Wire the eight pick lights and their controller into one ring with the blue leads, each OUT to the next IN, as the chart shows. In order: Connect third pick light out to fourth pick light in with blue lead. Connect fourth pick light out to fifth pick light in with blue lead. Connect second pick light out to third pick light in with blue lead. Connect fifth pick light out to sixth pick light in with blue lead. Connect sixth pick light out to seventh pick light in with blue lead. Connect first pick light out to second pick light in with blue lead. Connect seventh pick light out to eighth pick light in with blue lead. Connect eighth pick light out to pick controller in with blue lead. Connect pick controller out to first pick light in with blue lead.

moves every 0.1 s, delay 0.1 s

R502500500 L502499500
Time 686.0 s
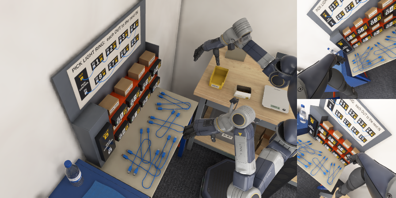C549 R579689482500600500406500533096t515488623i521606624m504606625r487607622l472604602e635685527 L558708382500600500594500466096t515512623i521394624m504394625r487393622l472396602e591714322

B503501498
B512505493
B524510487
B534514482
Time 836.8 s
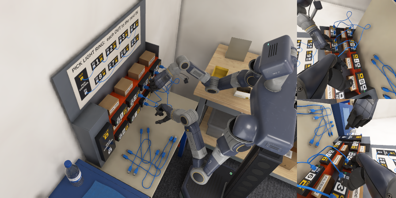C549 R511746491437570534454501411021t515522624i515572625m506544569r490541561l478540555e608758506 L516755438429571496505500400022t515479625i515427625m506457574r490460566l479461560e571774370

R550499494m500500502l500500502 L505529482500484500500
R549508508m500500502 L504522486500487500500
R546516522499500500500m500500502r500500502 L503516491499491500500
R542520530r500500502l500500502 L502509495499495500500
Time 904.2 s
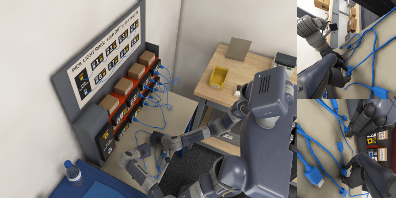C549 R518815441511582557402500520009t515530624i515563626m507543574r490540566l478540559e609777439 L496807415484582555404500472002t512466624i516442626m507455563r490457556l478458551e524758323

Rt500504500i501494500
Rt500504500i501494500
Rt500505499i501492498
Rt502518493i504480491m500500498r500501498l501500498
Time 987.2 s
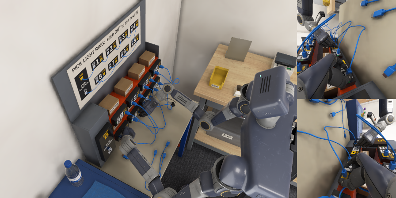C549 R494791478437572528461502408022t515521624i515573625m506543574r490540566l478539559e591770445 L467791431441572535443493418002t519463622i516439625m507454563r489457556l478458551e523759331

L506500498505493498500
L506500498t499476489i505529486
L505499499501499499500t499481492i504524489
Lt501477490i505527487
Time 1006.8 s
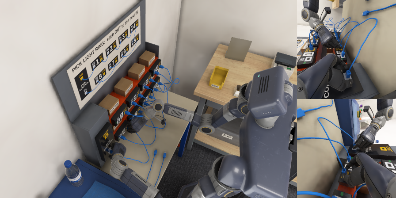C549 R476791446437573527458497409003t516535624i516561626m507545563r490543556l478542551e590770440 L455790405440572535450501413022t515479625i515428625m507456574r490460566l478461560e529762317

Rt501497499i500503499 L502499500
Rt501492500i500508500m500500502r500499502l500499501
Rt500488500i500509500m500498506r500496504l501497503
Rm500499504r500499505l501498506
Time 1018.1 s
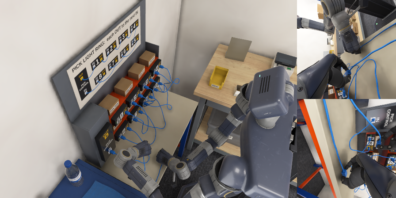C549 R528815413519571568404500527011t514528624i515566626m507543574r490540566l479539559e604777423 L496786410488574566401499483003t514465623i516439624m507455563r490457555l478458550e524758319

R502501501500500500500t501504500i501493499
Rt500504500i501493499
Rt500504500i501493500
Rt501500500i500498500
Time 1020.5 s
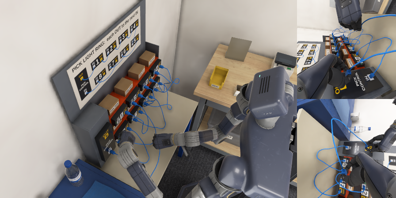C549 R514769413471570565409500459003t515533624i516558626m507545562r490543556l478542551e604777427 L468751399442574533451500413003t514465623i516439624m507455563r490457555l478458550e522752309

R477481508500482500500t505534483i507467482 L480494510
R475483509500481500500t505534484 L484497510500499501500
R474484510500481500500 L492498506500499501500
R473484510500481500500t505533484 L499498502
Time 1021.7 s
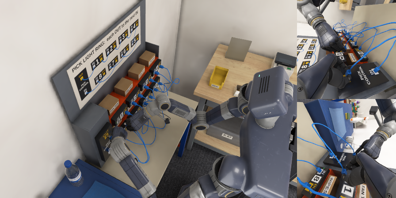C549 R476752426438571534452501412002t515534624i516558626m507545562r490543556l478542551e578763440 L459750403440574531453500411003t514465623i516439624m507455563r490457555l478458550e516747313

R490498507500499500500
Rt505530486i506470484
R502499500t504523491i504477490m500501499r500501499
R502499500500500501500t503515495i503484494
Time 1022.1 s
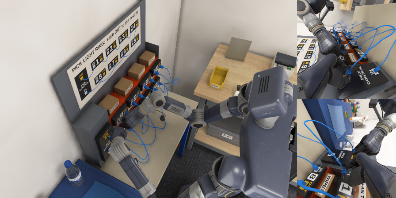C549 R472752428438571533453500412002t515534624i516558626m507545562r490543556l478542551e575759442 L459750403440574531453500411003t514465623i516439624m507455563r490457555l478458550e516747313

R502499500
Rm500500501
hold
hold
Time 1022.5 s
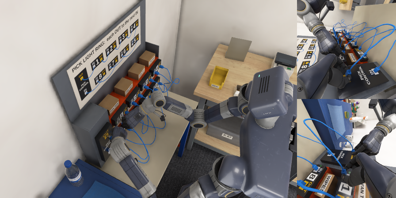C549 R472752428437570533453500412004t515533624i517559626m507546562r490543555l478542551e575759442 L459750403440574531453500411003t514465623i516439624m507455563r490457555l478458550e516747313

hold
hold
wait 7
R500498501499500501500
R499498501497499501500
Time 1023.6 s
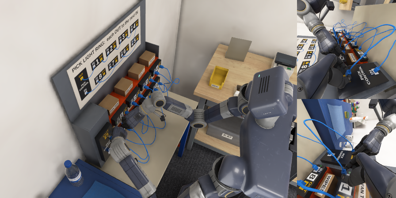C549 R472752428437570533453500412004t515533624i517559626m507546563r490543555l478542551e575759442 L459750403440574531453500411003t514465623i516439624m507455563r490457555l478458550e516747313

R499498502496499501500t503517495r500500501
R499498502497500502500
R498498502500499501500
R497499502502497499500
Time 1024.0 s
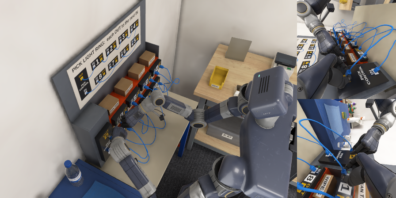C549 R471751429436571530454495411004t516533625i517558626m507546563r490543556l478542551e575759442 L459750403440574531453500411003t514465623i516439624m507455563r490457555l478458550e516747313

R496499504504496498500
R496499505505495498500
R495499505505495498500
R494498506504496499500t502520492i502481492
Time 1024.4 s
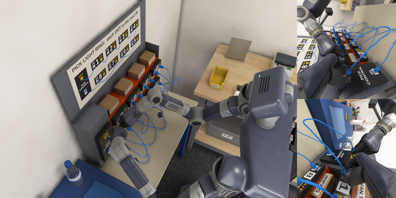C549 R469751430436571529460502408004t517533625i517558626m507546563r490543556l478542551e572756443 L460749403440574531453500411003t514465623i516439624m507455563r490457555l478458550e516747313

R494499507502497499500t502524490i503478490 L500500501
R494499509t501527489i504474488
R494499510t501528487i506471486 Lt501487496
R493500511t501531486i507468483
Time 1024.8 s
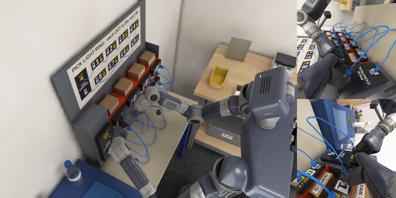C549 R468751430436571528464505407002t519535624i516559626m507546563r490543556l478542551e570753445 L460749403440574531453500411003t514465623i516439624m507455563r490457555l478458550e516747313

R492499509t500532485i507466482
R492497508
R494498508
R497499509
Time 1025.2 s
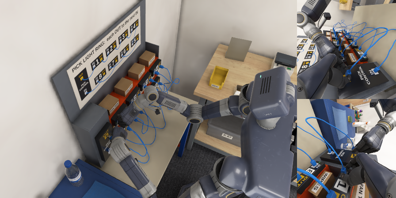C549 R466751431436572528464505407002t521536624i516559626m507546563r490543556l478542551e569752445 L460749403440574531453500411003t514465623i516439624m507455563r490457555l478458550e516747313

R499500506499503502500
R501500502497505503500
R503500499495507504500
R505500497495507503500
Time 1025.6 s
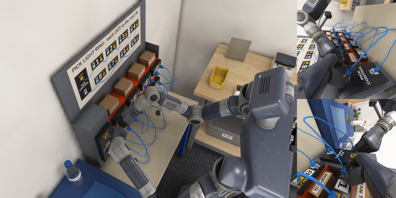C549 R467751431436571529461502408002t519535624i516559626m507546563r490543556l478542551e570754444 L459750403440574531453500411003t514465623i516439624m507455563r490457555l478458550e516747313

R504500497497504502500
Rt503532484
Rt503530486i506469484r500500499
Rt504531485i507468483
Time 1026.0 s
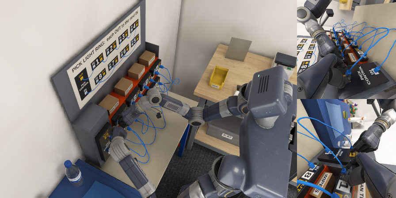C549 R467751431435570530456497410002t517535624i516559626m507546563r490543556l478542551e572757443 L459750403440574531453500411003t514465623i516439624m507455563r490457555l478458550e516747313

Rt504533484i507466482
R503499498499500500500
Rt505533484
L503498499
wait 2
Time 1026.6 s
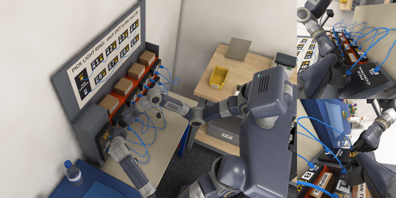C549 R467751431435570529456497410002t517535624i516559626m507546563r490543555l478542550e573757443 L459749403440574531453500411003t514465623i516439624m507455563r490457555l478458550e516747313

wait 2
Rt503518493i503482493 L500499501502498499500
Rt500499500i500499500 L499499501503497497500
Rt500498500i500501500 L499499501503497497500e499499500
Rt500498500i500503500 L499500501502497497500
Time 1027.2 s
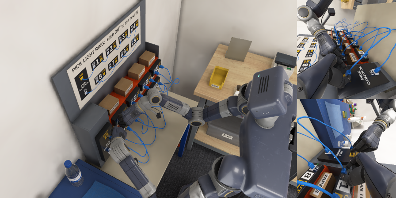C549 R467751431435570529456497410004t517534624i516560626m507546563r490543555l478542550e573757443 L459749403441575531456503410003t514465623i516439624m507455563r490457555l478458550e517748313

R503500499t501498500i500504500 L497500502501499499500
Rt500494500i499507500m500500502r500499502l500499501 L496499503499502501500
Rt499488500i499510500m500498506r500496503l501497503 L496499503496505502500
R501499501t498491500m500499504r500499505l500499504 L495499503495506503500
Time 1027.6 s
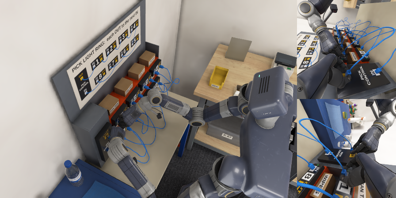C549 R468751430435571529456497410010t517530624i515564626m507546563r490543556l478542551e573757443 L457750404442575532457505410003t514465623i516439624m507455563r490457555l478458550e516746314

Rm499499506r500499504l500499503 L495498503496505502500
Rm499500506r500500507l500499506 L493497503497504502500t501483494i502515495
Rt499500500m500500502r500499505 L491498503498503502500t501480492i503519493
Rm500500502r500500504 L491499503t501477490i503522491
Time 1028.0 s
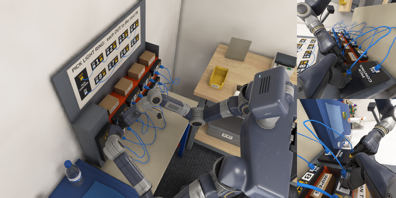C549 R468751430435571529456497410022t516521624i515572626m506544570r490541562l478540556e573757443 L455749405443576532450498414003t516465623i516439624m507455563r490457555l478458550e512742316

Rm500500502 L490500502t500474488i504525489
Rr500500501l501500501 L490501501t500472486i505528487
Rm500500502 L490499503t502472486i506530485
L490498504t501473487
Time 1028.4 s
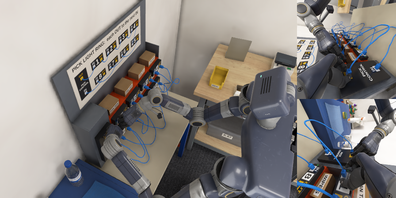C549 R468751430435570529456497410022t515521624i515573626m506544573r490540566l478539559e573757443 L454749405443576532448497415001t518463623i517438625m507455563r490457555l478458550e511741317

L490500502i504531485
L492501500
L497501499502497501500
L501501500503494499500
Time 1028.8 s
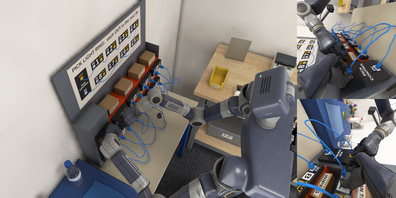C549 R468751430435571529456496410022t515521624i515573626m506543574r490540566l479539560e573757443 L453749406444576532447497415001t519463623i516439624m507455563r490457555l478458550e511740318

L504501499504493498500
L506501499505493498500
L506500499t503472486
Lt503478491i504524490m500500499
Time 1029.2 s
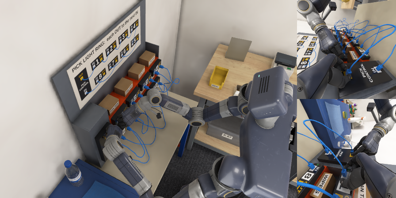C549 R467751430436571529456497410022t515521624i515573626m506543574r490540566l479539560e573757443 L454749405442575532455503411001t516463623i516439625m507455563r490457555l478458550e514744316

Lt504478490
Lt505475488i504528487
Lt505471486i503531485
Lm500500501
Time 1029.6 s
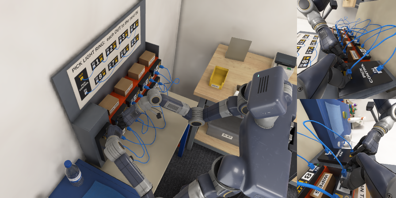C549 R467751430436571529456497410022t515521624i515573626m506543574r490540566l479539560e573757443 L454749405442575532456504410002t516463623i519439625m507455562r490457555l478458550e514745315

R503498500 Lt506472486
R504498500
R503498500
hold
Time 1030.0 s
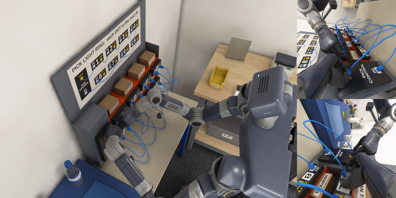C549 R468751430435571529456497410022t515521624i515573626m506543574r490540566l479539560e573757443 L454750405442575532456504410001t515463623i516439625m507455563r490457555l478458550e514745315

Lt508471486i506530485
hold
R506495499 Lt504485494i503516494
R512489496 Lt499500500i501500500
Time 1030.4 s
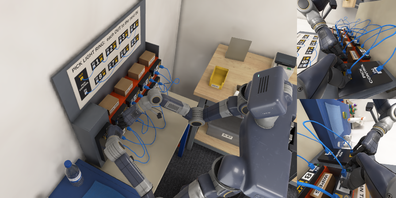C549 R468751430436571529456497410022t515521624i515573626m506543574r490540566l479539560e573757443 L454750405442575532456504410002t516463623i515439625m507455563r490457555l478458550e514745315

R519485493 Lt499501500i500499500
R526483491501501500500 Lt500502500i500498500
R535484491502502499500 Lt501503500i500497500
R542487492502502498500 Lt500510500i500492500m500500502r500501502l500501502
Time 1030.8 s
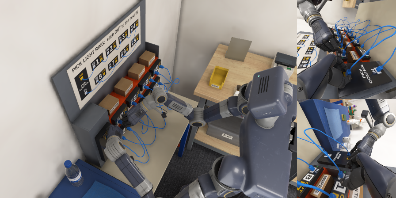C549 R475745427435570530455497411022t515521624i515573626m506543574r490540566l479539560e574758443 L455750405442575532456504410005t515465623i516436625m507455563r490457555l478458550e514745315

R546490500502502499500e513511497 L504496499t500512501i500491500m500501506r500504504
R546494510501501499500 L510489496i499495500r500501505l501502505
R545497519 L518484492m499500506r500501503l501502506
R544500526 L526484488499500501500m499501505r500500506e505500486
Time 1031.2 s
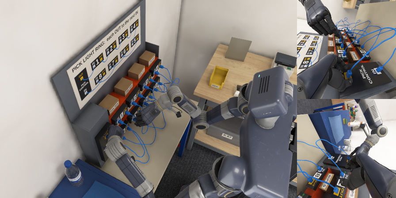C549 R494741427437570533453500412022t515521624i515573626m506543574r490540566l479539560e580764442 L457748404442575532456504410020t515476624i516428625m507456568r490459559l478459553e515745314

R543501528 L533487484499501502500t500501500m500501505l500500503e509503482
R543501528 L540491480498503503500r500501504l500500502
R542501527 L544495478m500500502r500500502
R540501527 L545497478499501501500
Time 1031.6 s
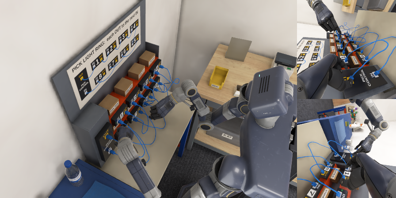C549 R512741438437570533453500412022t515521624i515573626m506543574r490540566l479539560e590769445 L470742397441574532454501411021t515478624i515428625m506457573r490460565l478460558e519747307

R535501524 L545500479l501500501
R526501518 L545502479e524514485
R516501511 L538502482
R507501505 L528502486
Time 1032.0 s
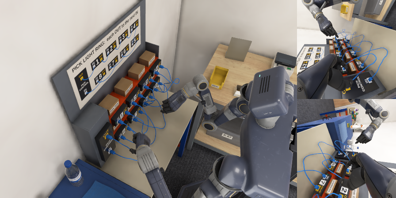C549 R527741448437570533453500412022t515521624i515573626m506543574r490540566l479539560e597772446 L489742388440573532454500411021t515478624i515428625m506457574r490460566l479460559e529754300

L518502492
hold
hold
L501499500
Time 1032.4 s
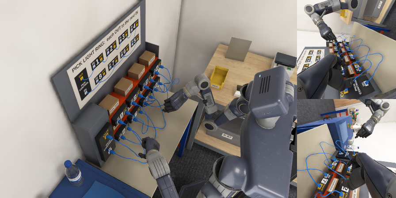C549 R528742449437571533453500412022t515521624i515573626m506543574r490540566l479539560e598772446 L497742384440574532454500411021t515478624i515428625m506457574r490460566l479460559e535757298

hold
hold
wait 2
R500500500
hold
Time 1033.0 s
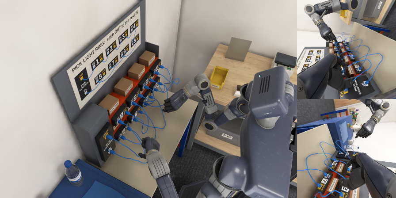C549 R528742449438571533453500412022t515521624i515573626m506543574r490540566l479539560e598772446 L497742384440574532454500411021t515478624i515428625m506457574r490460566l479460559e534757298

hold
hold
R495499507t500502500i500498500
R487499516
